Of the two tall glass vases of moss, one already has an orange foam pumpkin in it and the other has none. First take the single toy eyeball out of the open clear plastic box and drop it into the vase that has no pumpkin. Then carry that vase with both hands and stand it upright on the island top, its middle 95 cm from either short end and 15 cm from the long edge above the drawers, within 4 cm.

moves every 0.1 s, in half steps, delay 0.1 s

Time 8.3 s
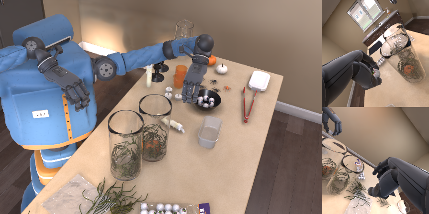C541 R442683461526595483582469451041t517519623i526576625m506575625r485576621e339668452 L536702501497598479528521594020t517472623i525435625m506436625r486441621e521701591

R517506505495476487500 L414456452496484513500i499508498m500504499
R519506504495476487500 L412462447496484513500
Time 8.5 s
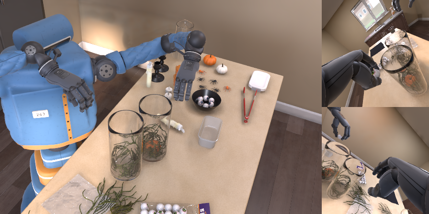C541 R445684461532594484584465460041t517519623i526576625m506575625r485576621e339671449 L527696496495598479522522595020t517473623i525435625m506436625r486441621e518693591

R520508505497476486500 L412468447498484511500
R521508506497476486500 L412478445498484511500
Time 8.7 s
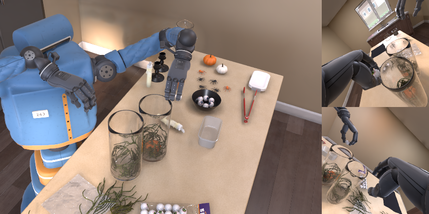C541 R447685461537592486586460468041t517519623i526576625m506575625r485576621e339674447 L518692490491597478514523596020t517472623i525435625m506436625r486441621e516686591

R521508506497474486500 L409488442496484513500
R521510506498472484500 L411500440498484511500t502489497
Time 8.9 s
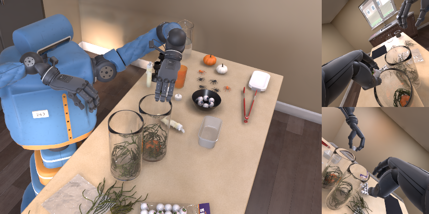C541 R450686462543589488586455477041t517519623i526576625m506575625r485576621e339678445 L508690484489597477507524597020t517472623i525435625m506436625r486441621e513679589

R521510504499472483500 L413512440499486510500e464430466
R519512504499474483500 L418524444499488510500e464436463
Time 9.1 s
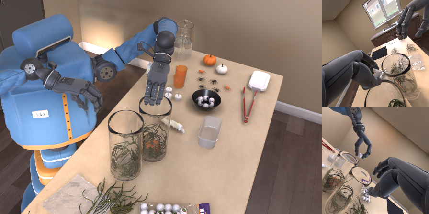C541 R453687463549587492586450487041t517519623i526576625m506575625r485576621e340683443 L498690478486596476500524597020t517472623i525435625m506436625r486441621e509672587

R517512505498476484500 L426534453500490508500e465446461
R513510507498480487500 L445534468500492506500e474462467
